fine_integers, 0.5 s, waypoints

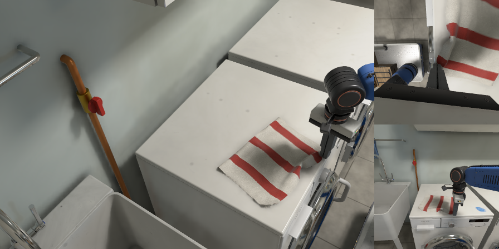R 626 188 15, 0 0 -100, 99 -17 0, 2. Camera 494 956 939, 46 -51 -73, -81 -58 -10
62585,18783,1527,-23981,-20271,9,164

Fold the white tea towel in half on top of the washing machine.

62613,18279,2120,-23839,-20427,15,0
